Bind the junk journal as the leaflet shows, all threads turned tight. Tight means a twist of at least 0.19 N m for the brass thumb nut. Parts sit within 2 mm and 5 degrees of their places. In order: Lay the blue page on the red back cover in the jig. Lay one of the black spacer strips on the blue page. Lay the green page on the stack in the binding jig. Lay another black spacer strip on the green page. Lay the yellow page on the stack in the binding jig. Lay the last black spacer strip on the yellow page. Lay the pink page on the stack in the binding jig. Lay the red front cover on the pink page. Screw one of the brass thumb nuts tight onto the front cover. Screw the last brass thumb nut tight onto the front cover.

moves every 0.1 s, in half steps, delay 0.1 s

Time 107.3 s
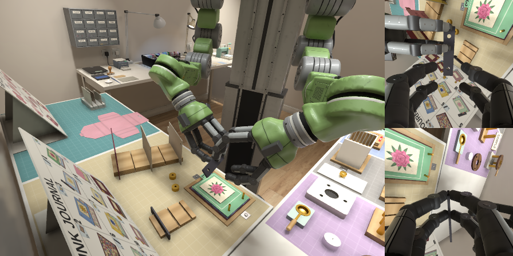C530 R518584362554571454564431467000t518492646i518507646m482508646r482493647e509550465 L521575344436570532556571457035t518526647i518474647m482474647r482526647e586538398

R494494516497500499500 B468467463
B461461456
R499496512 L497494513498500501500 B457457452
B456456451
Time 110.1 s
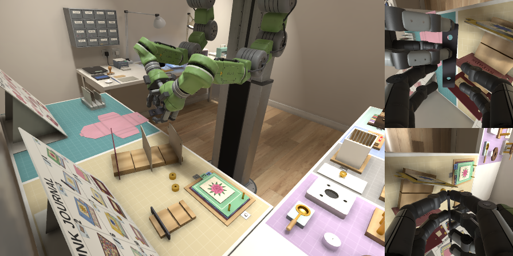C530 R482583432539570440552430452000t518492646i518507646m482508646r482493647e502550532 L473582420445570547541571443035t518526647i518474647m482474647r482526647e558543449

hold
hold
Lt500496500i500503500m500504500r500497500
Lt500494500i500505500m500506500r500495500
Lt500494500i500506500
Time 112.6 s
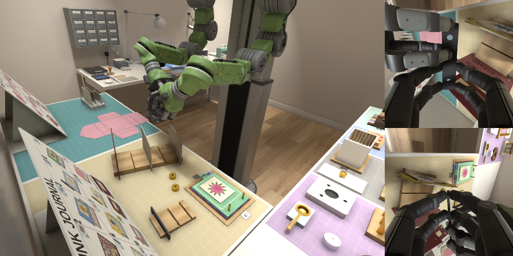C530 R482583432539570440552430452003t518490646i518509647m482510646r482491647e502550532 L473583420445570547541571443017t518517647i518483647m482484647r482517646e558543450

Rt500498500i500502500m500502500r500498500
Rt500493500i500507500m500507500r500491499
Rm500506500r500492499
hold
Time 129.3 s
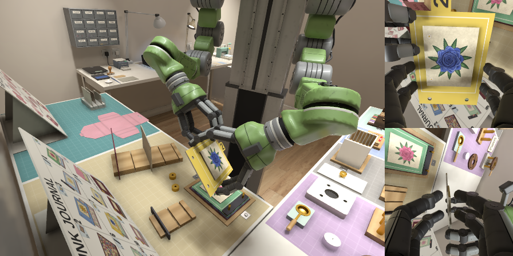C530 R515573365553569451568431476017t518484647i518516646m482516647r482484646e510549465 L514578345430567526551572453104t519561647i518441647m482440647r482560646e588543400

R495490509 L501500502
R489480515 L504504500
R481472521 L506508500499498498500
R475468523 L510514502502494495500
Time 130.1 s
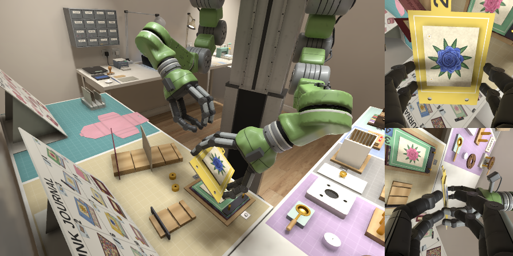C530 R509565371553569451568431476017t518484647i518516646m482516647r482484646e509546467 L518586347436575517568566467104t519561647i518441647m482440647r482560646e591545409

R496504500502496504500 L518556553517438458500
R490516491502488510500 L518558553518436456500
R476536479504476520500 L518558553519434457500
R460560467506462534500 L518558555517434458500
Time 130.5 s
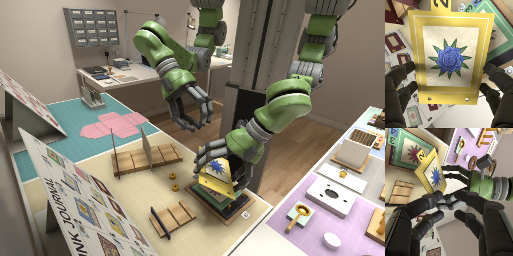C530 R507567370553572455573435480017t518484647i518516646m482516647r482484646e506545461 L522599359458591503590542512104t519561647i518441647m482440647r482560646e593545420

R449576456508450544500 L515554557515436457500
R445584451507444549500 L510548554510438457500
R443588450506440552500 L505544548507448460500
R443590450506438552500 L500540537505464470500
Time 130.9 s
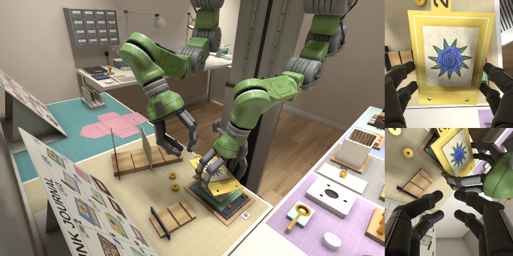C530 R496585360540589478592461509017t518484647i518516646m482516647r482484646e500544442 L526611370488599499582511556104t519561647i518441647m482440647r482560646e590543421

R444588454506440552500 L498534522503478481500
R447586457505444550500 L500526511
R459576465504456542500 L502516506
R476558478501470530500
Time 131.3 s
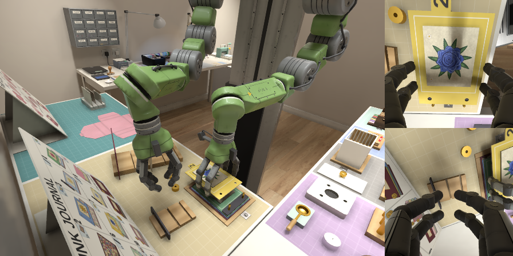C530 R483605351513599495587491548017t518484647i518516646m482516647r482484646e499543427 L526618374500600500574500567104t519561647i518441647m482440647r482560646e587544419

R485538489501482519500
R495518498499494509500
R498506501
hold
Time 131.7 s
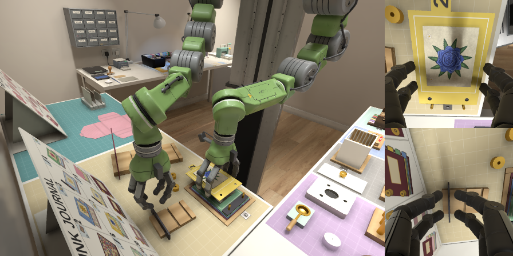C530 R480612348503600497582499557017t518484647i518516646m482516647r482484646e500543424 L526618374500600500575500567104t519561647i518441647m482440647r482560646e588544419

R501500502
hold
hold
hold
R502504504 L505498496
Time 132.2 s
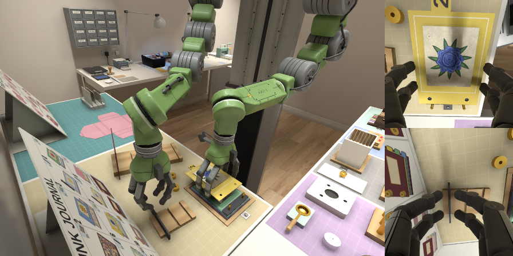C530 R480612348502600497583500556017t518484647i518516646m482516647r482484646e500543424 L526618374500600500575500567104t519561647i518441647m482440647r482560646e587544419

R502510504 L511498489
R501518502 L518498482500498500500
R502524499 L523500477
R503528501 L523500477
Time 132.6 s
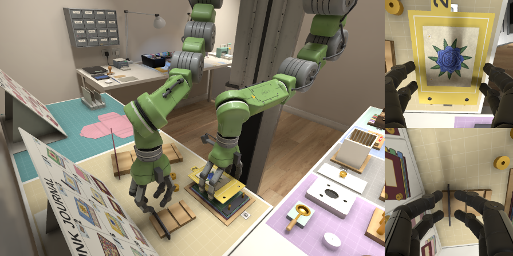C530 R480616348502600497583500556017t518484647i518516646m482516647r482484646e500543424 L529618370500600500574500567104t519561647i518441647m482440647r482560646e588544419

R503530503 L517502482
R502530504 L510504492
R501526502 L504506498500500500500
R501520502498500501500 L501510502
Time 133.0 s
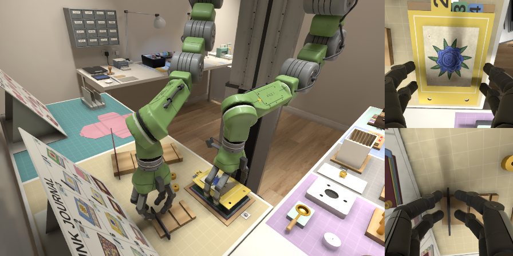C530 R480622348502600497583500556017t518484647i518516646m482516647r482484646e499544423 L532619367500600500574500567104t519561647i518441647m482440647r482560646e588545418

R501512502 L501512502
L501512502
L501510502
L501506502
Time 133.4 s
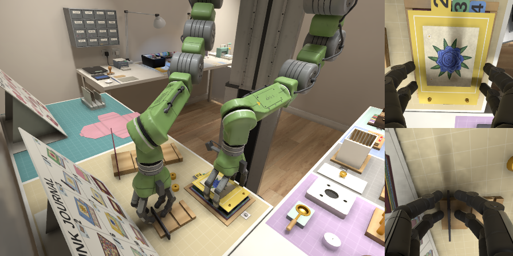C530 R480624348502600496582500557017t518484647i518516646m482516647r482484646e500544423 L532622367500600500574500567104t519561647i518441647m482440647r482560646e588546418

L501502502
hold
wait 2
Rt500505500i500495500m500495500r500504500 L501502502
L501508502t500496501i500507501m500505501r500492501
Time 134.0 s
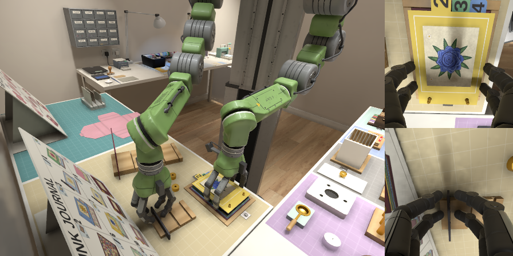C530 R480624348502600496582500557016t518484647i518516646m482516647r482484646e500544423 L532623367500600500574500567104t519561647i518441647m482440647r482560646e588546418

Rt500506500i500495500m500495500r500504500 L501508502t500499500i500502500m500502500r500497500
Rt500505500i500495500m500495500r500505500 L501506502t500501500i500499500m500499500r500501500
Rt500505500i500495500m500495500 Lt500501500i500499500m500499500r500501500
Rt500505500i500495500m500495500r500505500 Lt500502500i500498500m500498500r500502500
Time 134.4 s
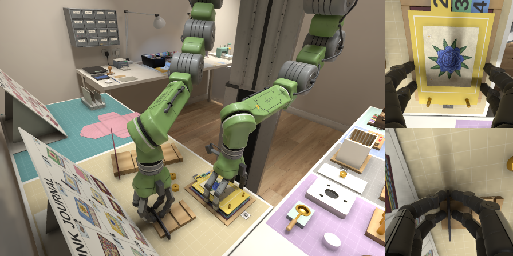C530 R480624348502600496582500557003t518491647i518510647m482510647r482489646e500544423 L532625367500600500574500567106t519562647i518439646m482439647r482561646e588546418

Rt500501500i500500499m500495500r500505500 Lt500503500i500498500m500498500r500502500
Rt500500499i500500499m500499499r500502500 Lt500505500i500494500m500494500r500506500
Rt500507497i500491496m500491496r500507497 L501498502t500509500i500489500m500489500r500510500
Rt500513494i500483493m500484492r500514493 L501496502m500492500
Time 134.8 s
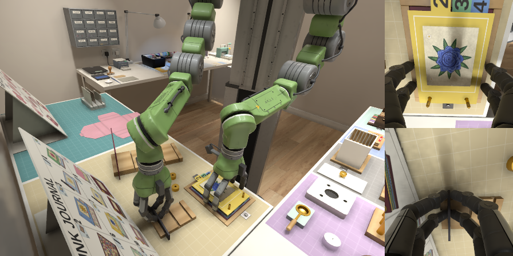C530 R480624348502600496582500557002t518492647i518510647m482509647r482491647e500544423 L532624367500600500574500567116t519567647i518434646m482434647r482566646e588546418

Rt500516493i500478490m500479489r500519490 L501492502m500496500
R501494502r500519490 L501484502
R501482502 L501468502
R501472502 L501456502
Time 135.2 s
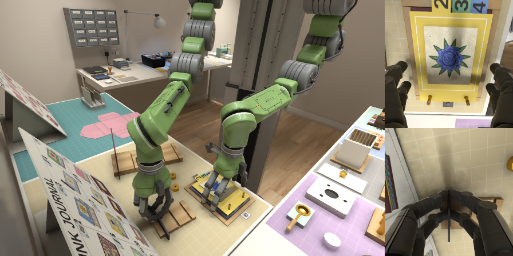C530 R480624348502600497582500557000t518494647i518508646m482507646r482493646e500544423 L532622367500600500574500567126t519573647i518427646m482427647r482573646e588545418

R502468504 L501460502
R500468504 L501472502
R501476502 L501484502
R501490502
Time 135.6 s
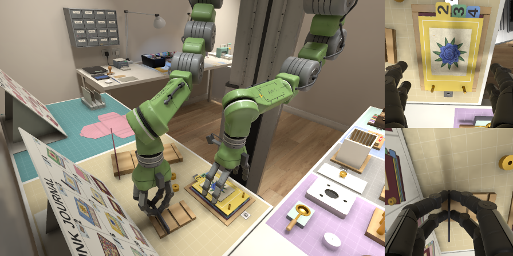C530 R480617348502600496582501557000t518494647i518508647m482507646r482493646e500544424 L532615367499600500574500567126t519573647i518427646m482427647r482573646e589543419

hold
hold
R501498502
hold
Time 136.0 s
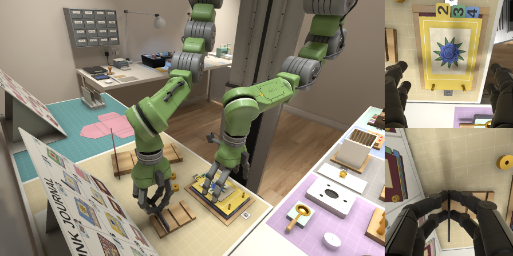C530 R480617348502600496582500557000t518494647i518508647m482507646r482493646e500544424 L532615367500600500574500567126t519573647i518427646m482427647r482573646e589543419

R503496503499502498500 L503498501t500497500i500504501m500502500r500496501
R510486504499508492500 L518498497499508507500t500492500i500509501m500508500r500491501
R521474504498518484500 L536496487497518514500t500489500i500512500m500511500r500487500
R540460507497536471500 L555488466495532526500t500490500i500511500m500511500r500489500
R556448509497550460500 L564474445496544536500t500493499i500510499m500511499r500490499
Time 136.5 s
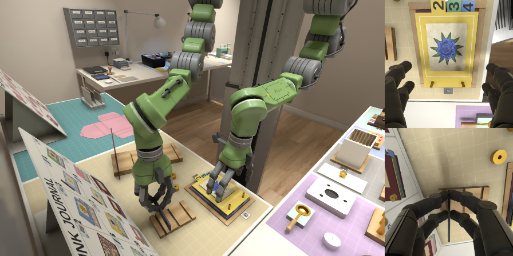C530 R484613348510599494588494548000t518494647i518508647m482507646r482493646e499544427 L536614365492600500580506560109t519563647i518438647m482437647r482561647e595544422

R565444510496558454500 L553452428494552544500t500495500i500511500m500511500r500489500
R569444510497562451500 L531432418492556544500t500495500i500511500m500511500r500488500
R569446510496564450500 L505418418490558543500t500493500i500512500m500512500r500488500
R571448510496562448500 L485410422487560542500t500492500i500511500m500511500r500488500
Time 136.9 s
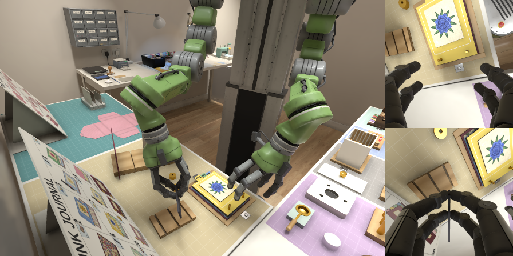C530 R498601350537591481593464508000t518494647i518508647m482507646r482493646e501546437 L545602349461592505590536525088t519555647i518451647m482451647r482548647e596543416

R569450510496558450500 L464410433486562540500t500492500i500512500m500512500r500488500
R564452513496554454500 L448412442486560538500t500492500i500512500m500512500r500488500
R548464511496540465500 L431424455485558537500t500491500i500512500m500512500r500488500
R532476509496526476500 L421438470485554532500t500491500i500511500m500511500r500495500
